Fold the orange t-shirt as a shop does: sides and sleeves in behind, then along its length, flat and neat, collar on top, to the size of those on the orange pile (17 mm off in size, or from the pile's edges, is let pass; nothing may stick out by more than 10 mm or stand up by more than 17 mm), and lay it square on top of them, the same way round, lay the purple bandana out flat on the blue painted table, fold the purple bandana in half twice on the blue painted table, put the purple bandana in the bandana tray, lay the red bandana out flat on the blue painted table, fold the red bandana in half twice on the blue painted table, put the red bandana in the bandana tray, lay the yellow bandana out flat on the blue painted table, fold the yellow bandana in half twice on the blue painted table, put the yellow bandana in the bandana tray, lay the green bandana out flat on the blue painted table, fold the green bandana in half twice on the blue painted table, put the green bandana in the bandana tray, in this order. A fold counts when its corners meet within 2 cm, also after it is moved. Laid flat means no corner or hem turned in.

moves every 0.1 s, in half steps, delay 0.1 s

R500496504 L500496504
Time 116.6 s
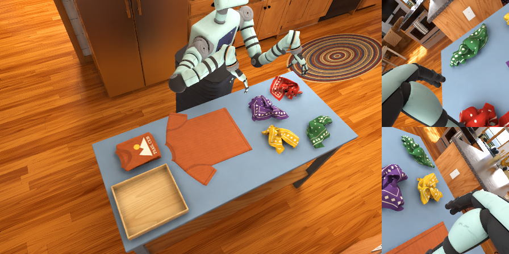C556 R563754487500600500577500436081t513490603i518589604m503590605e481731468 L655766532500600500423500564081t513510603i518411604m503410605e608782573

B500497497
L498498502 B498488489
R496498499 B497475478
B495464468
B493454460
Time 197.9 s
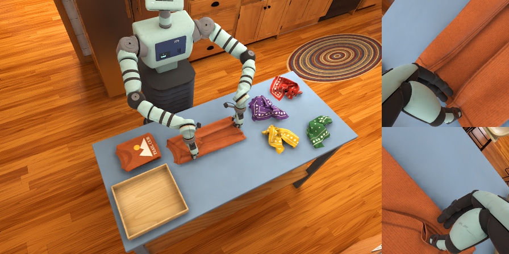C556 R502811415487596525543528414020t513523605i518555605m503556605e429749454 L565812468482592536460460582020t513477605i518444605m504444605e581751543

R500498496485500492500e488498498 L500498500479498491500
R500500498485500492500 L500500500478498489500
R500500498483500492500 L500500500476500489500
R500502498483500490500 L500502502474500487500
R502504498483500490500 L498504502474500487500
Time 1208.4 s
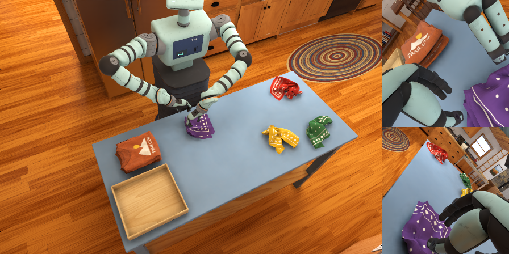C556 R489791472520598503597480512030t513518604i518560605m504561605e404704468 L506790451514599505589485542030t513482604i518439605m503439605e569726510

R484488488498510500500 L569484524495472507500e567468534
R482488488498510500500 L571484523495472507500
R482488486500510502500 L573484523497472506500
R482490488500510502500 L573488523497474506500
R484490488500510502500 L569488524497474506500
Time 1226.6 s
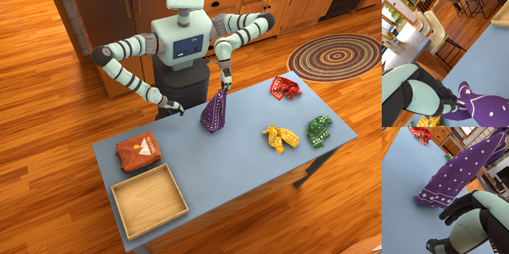C556 R480786463517598499598483492035t513515604i518563605m504564605e397698475 L540738465500600500464500593000t513468606i518457606m505457606e589688535

R514496500500510502500 L528524517500496498500
R516494500500512502500 L530524516
R516494498502514504500 L530526516500498500500
R518496498502516504500 L532526516500496500500
R520496498500518504500 L532524518
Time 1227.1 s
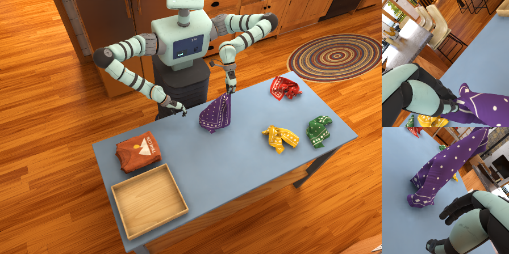C556 R483786462515599498597485480036t513515604i518563605m504564605e399699473 L547746469500600500461501592000t513468606i518457606m505457606e595692539

R522494497500518504500 L536526518500498500500
R522494497500518502500 L540528517500498500500
R522494497500518502500 L543528519500496500500
R524494497502520504500e532494484 L545528519
R524494495502520504500e540490485 L545528519500498500500
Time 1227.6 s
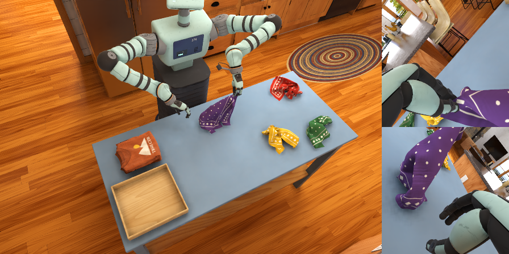C556 R489786461511599497593489464036t513515604i518563605m504564605e404700470 L558754473500600500459500591000t513468606i518457606m505457606e602697545

R524494495500520504500e536496485 L545530519500498500500
R524496497501520506500e538498485 L540532517500496500500
R524494497502520504500e539496487 L540530515
R522494497502520504500e539494489 L538532515500496500500
R520494498500518504500e539492491 L538532515
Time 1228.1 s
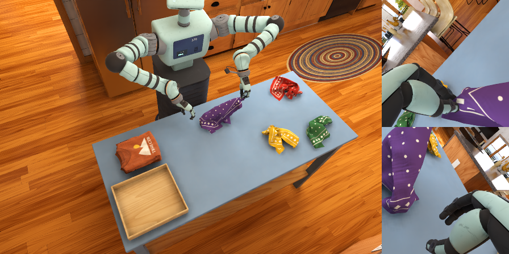C556 R496785459506600498584494446036t513515604i518563605m504564605e414698466 L570763477500600500456500590000t513468606i518457606m505457606e609703553

R520496496500518504500 L538536517500496500500
R520496496500518504500 L541540519500494500500
R518494498500516502500 L542542517
R516494498500514502500 L540540515500496498500
R514496498502512502500 L536538516500494498500
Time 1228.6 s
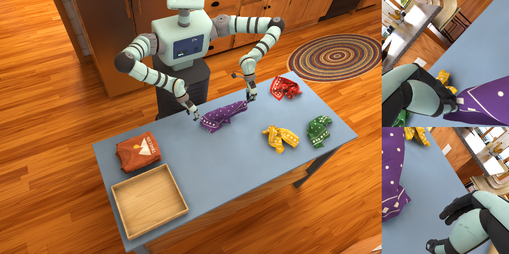C556 R501784458503600498574497432036t513515604i518563605m504564605e424696464 L581775481500600500453500588000t513468606i518457606m505457606e613709560

R512496499502512502500 L534536514500494500500
R510496499500510502500 L530530512
R508496499500508502500 L524524511500498500500
R504496500 L515516508
R502496500500502500500 L509508505500498498500
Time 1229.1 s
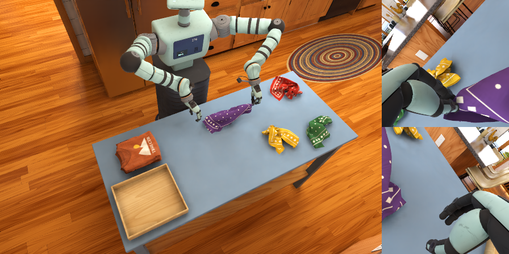C556 R505784457500600500566500425036t513515604i518563605m504564605e430695463 L590785484500600500450500586000t513468606i518457606m505457606e616715564

R500498502500502500500 L502502504
R498498502
hold
hold
hold
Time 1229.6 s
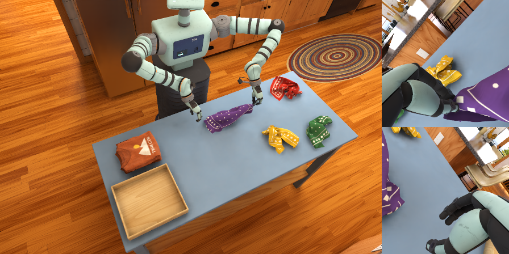C556 R505784457500600500565500424036t513515604i518563605m504564605e431695463 L592786485501600500449500586000t513468606i518457606m505457606e616715565

hold
R496498500 L496498500
L496498499
hold
hold
L498496502
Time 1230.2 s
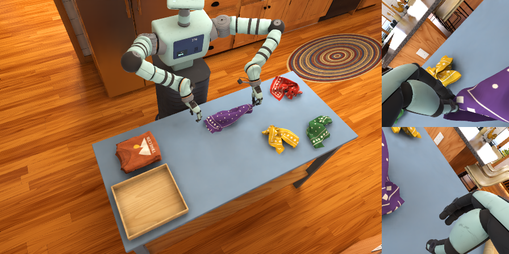C556 R505784456500600500565500424036t513515604i518563605m504564605e431695463 L592786484501600500449500586000t513468606i518457606m505457606e616715564

Rt500497500i500503500m500503500
R502498502t500495500i500505500m500504500
R510500501
R520504501500502502500
R529508502502502502500
R537512503502504502500
R541514505502504502500e556506499
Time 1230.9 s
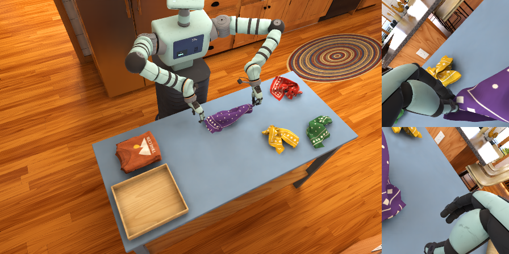C556 R509785456499600501565501424045t513510604i518568605m503568605e436696463 L592786484501600500449500586000t513468606i518457606m505457606e616715565

R545514504502504502500
R549514504502504502500
R549516504504504501500
R549514504504504501500
R547514502502502502500
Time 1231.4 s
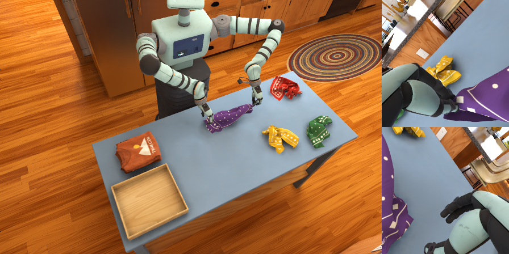C556 R523790457497600504561505421045t513510604i518568605m503568605e452699463 L592786484501600500449500586000t513468606i518457606m505457606e616715564

R543514503502502502500
R537510503
R531508502500502500500
R520504501500502500500
R510502501500502500500
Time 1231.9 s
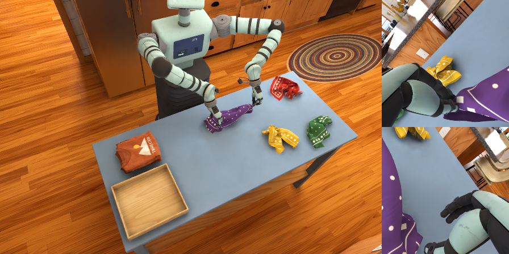C556 R535795458495600506559508420045t513510604i518568605m503568605e464703465 L592786484501600500449500586000t513468606i518457606m505457606e616715565

R502500502
hold
hold
hold
hold
R502502504504502501500t500498500i500502500m500503500
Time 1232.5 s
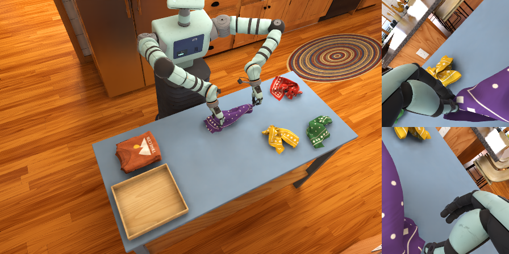C556 R536795458494600507559509419045t513510604i518568605m503568605e466704465 L592786484501600500449500586000t513468606i518457606m505457606e616715565

R505510507508504503500
R509520511511506507500i500502500
R512526513515506510500
R514528514517506510500
R514530516515508510500
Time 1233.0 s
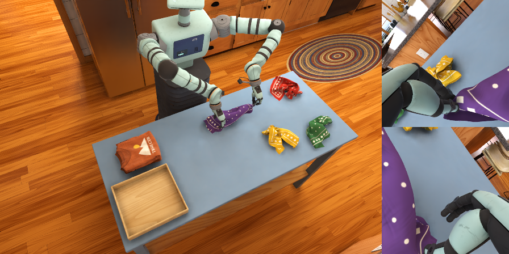C556 R539801460489598518554521418049t513509604i518570605m503571605e470708466 L592786484501600500449500586000t513468606i518457606m505457606e616715565

R510528515513506506500e527532507
R505524511509504505500e517528504
R501520506504502501500e510520503
R499516504e506516501
R496514502e504516500
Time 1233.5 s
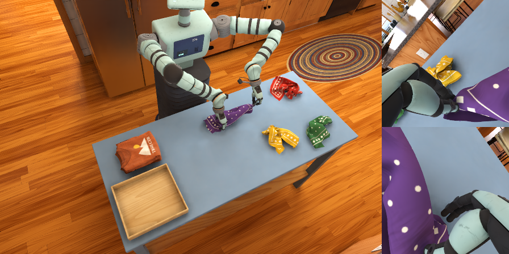C556 R542808463484595527549531419049t513509604i518570605m503571605e476715468 L592786484501600500449500586000t513468606i518457606m505457606e616715565

R494514503500500500500
R496512502
R498510502
R496510502
R496508502
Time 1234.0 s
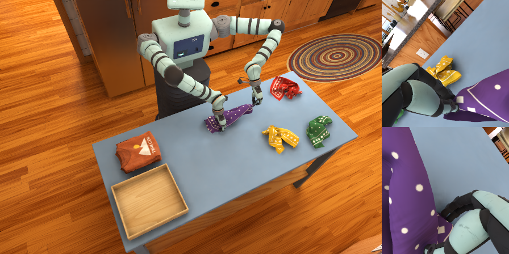C556 R541812464484595527549531419049t513509604i518570605m503571605e476718468 L592786484501600500449500586000t513468606i518457606m505457606e616715565

R496504502
R496502500
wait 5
R498498502
hold
Rm500501500
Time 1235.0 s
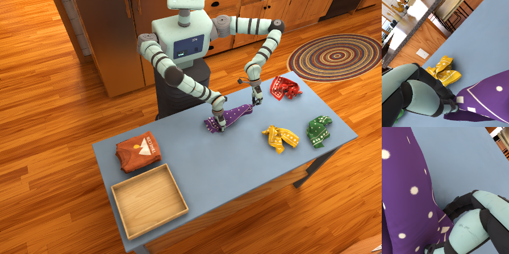C556 R541814464484595527549531419049t513508604i518570605m503570605e477719468 L592786484501600500449500586000t513468606i518457606m505457606e616715565

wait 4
R496500500i500501500
hold
hold
hold
R498498496
R497500492m500502500
R499500488
R499500488
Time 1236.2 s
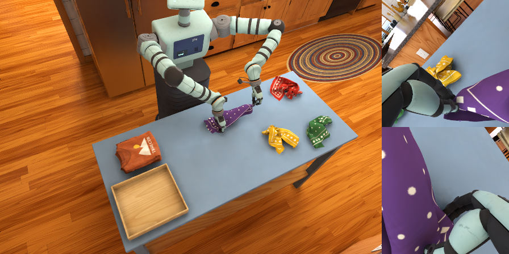C556 R541814463485595527549531419049t513508604i518570605m504570605e476720468 L592786485501600500449500586000t513468606i518457606m505457606e616715565

R497502488
R497502488i500502501
R497502490m500502501
R497502490i500504500
R497504488
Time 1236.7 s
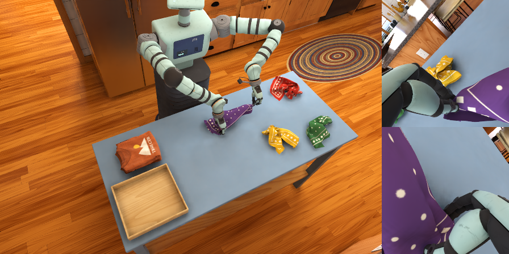C556 R542814459485595527549531419048t513508604i518568606m504570605e476721467 L592786485501600500449501586000t513468606i518457606m505457606e616715564

R498504486i500505500
R499502488i500506500m499503501
R497502488
R497504488i500506500
R499504488m500504501
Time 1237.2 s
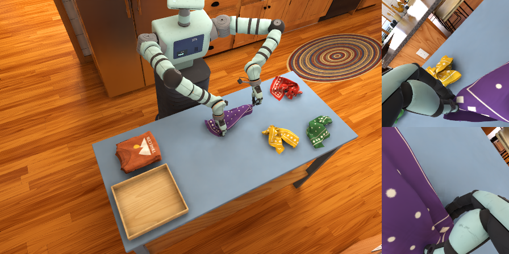C556 R542814456485595526549531419048t513508604i518569605m503570605e475722467 L592786485501600500449500586000t513468606i518457606m505457606e616715564

R497504488i500506500
R497504488
R497504488
R497504488m500504500
R497502488i500506499
